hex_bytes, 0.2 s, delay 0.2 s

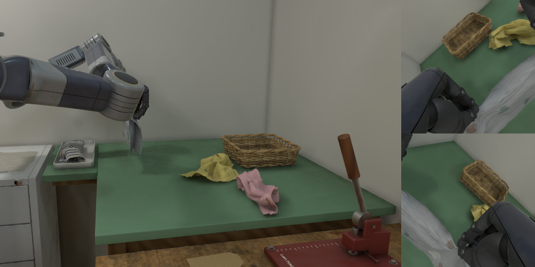R -202 199 1177, 0 100 8, 88 -4 47, 0, tips 16 38 123, 21 47 125, 4 43 124, -12 47 122, -28 49 110. L -254 199 1343, 5 100 -7, -100 4 -7, 0, tips 15 -44 123, 22 -49 125, 6 -48 126, -12 -47 122, -28 -48 110. Base. Camera 385, 0 21 98, 100 -2 0

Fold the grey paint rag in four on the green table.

7FA808803800800800FFF8008008008008008008008008008008008008008008008027F7803800800800FFF8008008008008008008008008008008008008008008008897DF700
